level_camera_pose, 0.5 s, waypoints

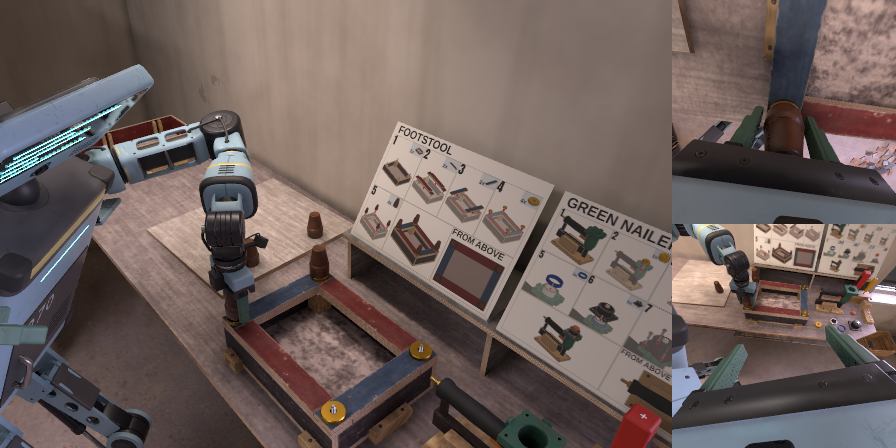R -392 459 489, 63 56 54, 75 -28 -59, 110. L -220 795 893, 0 100 0, 58 0 -82, 57. Base. Camera 923, 0 54 84, 100 1 0
R402615372563556554575472441110 L445699473500600500558500418057 B500500500

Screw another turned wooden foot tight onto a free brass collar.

R402615372563556553575472440110 L445699473500600500585500447057
